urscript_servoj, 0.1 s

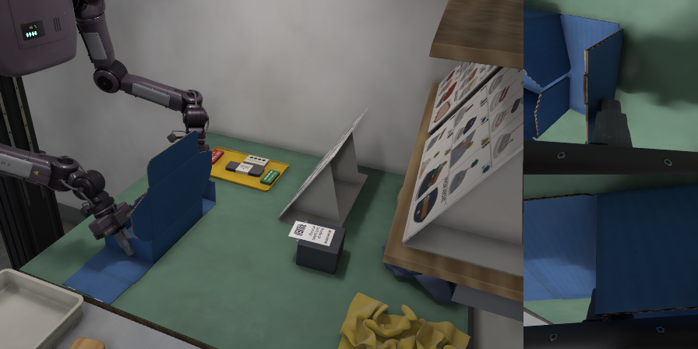R joints -12 12 -34 87 22 -41 20, 425 -121 25, 54 -2 -84, 4 100 0, 3. L joints -4 13 13 79 -65 -46 50, 426 234 55, 23 -40 -89, 3 91 -41, 0. Torso joints 932. Base. Camera 1091 -860 823, -32 80 -50, 92 39 4
servoj([-0.2077, 0.2143, -0.5912, 1.5100, 0.3836, -0.7123, 0.3461]) # right
rq_move(249) # right
servoj([-0.0649, 0.2194, 0.2341, 1.3728, -1.1416, -0.8014, 0.8756]) # left
rq_move(255) # left
set_torso([0.932])
set_base([0.000, 0.000, 0.0000])

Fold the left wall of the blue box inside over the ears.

servoj([-0.2069, 0.2128, -0.5979, 1.4840, 0.3911, -0.6774, 0.3513]) # right
rq_move(255) # right
servoj([-0.0613, 0.2208, 0.2007, 1.2896, -1.0368, -0.7489, 0.7784]) # left
rq_move(252) # left
